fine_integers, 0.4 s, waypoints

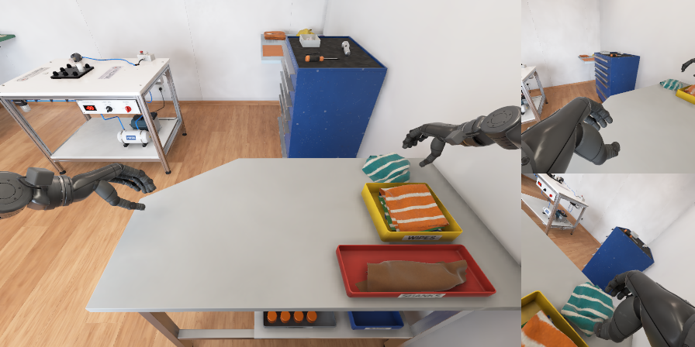R 649 -464 148, 19 6 -98, 94 26 20, 58, tips 15 10 125, 21 83 126, 4 83 126, -12 84 122, -28 86 109. L 458 271 171, 4 -65 -76, -98 14 -17, 35, tips 15 -22 125, 21 -72 125, 4 -72 125, -12 -73 122, -27 -75 109. Base. Head 0 40. Camera 103 0 574, 73 0 -68, 0 -100 0
64936,-46440,14796,18203,24030,2512,5800,1488,1026,12460,2130,8320,12570,377,8333,12556,-1242,8364,12199,-2791,8586,10935,45841,27121,17075,16545,-20270,7868,3549,1506,-2160,12452,2113,-7219,12542,423,-7199,12532,-1223,-7255,12195,-2720,-7501,10930,0,0,0,9,6966

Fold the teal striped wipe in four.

70708,-48116,5863,21100,20323,2847,5833,1494,987,12452,2127,8313,12589,382,8277,12501,-1240,8382,12200,-2781,8584,10936,45882,27138,17049,16534,-20258,7878,3559,1517,-2137,12454,2110,-7224,12540,426,-7204,12528,-1221,-7259,12192,-2715,-7518,10929,-7,1,0,9,6972
